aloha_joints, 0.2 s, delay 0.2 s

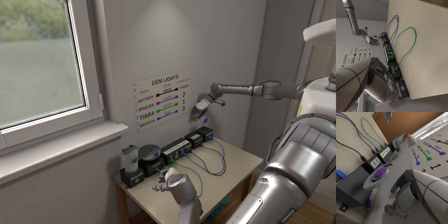R joints 47 57 -45 69 105 -52 -82, 755 -408 124, 38 -3 -92, 21 98 5, 23, tips 14 24 134, 16 78 135, 7 47 80, -11 43 72. L joints 16 64 -58 124 -13 -31 5, 547 232 121, 77 17 -61, -21 98 0, 16, tips 15 -28 134, 16 -74 135, 7 -47 80, -11 -43 71. Torso joints 803. Base. Camera 68 752 777, 58 -71 -41, -78 -63 -1
[0.275, 1.123, -1.011, 2.173, -0.229, -0.543, 0.089, 0.15, 0.015, -0.028, 0.134, 0.016, -0.074, 0.135, 0.007, -0.047, 0.080, -0.011, -0.043, 0.071, 0.827, 1.002, -0.787, 1.202, 1.840, -0.905, -1.435, 0.22, 0.014, 0.024, 0.134, 0.016, 0.078, 0.135, 0.007, 0.047, 0.080, -0.011, 0.043, 0.072, 0.803, 0.000, 0.000, 0.000]

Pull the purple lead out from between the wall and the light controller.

[0.274, 1.121, -1.011, 2.171, -0.231, -0.542, 0.089, 0.15, 0.015, -0.028, 0.134, 0.016, -0.073, 0.135, 0.007, -0.047, 0.080, -0.011, -0.043, 0.071, 0.809, 0.935, -0.805, 1.102, 1.838, -0.862, -1.493, 0.22, 0.014, 0.024, 0.134, 0.016, 0.078, 0.135, 0.007, 0.047, 0.080, -0.011, 0.043, 0.072, 0.804, 0.000, 0.000, 0.000]
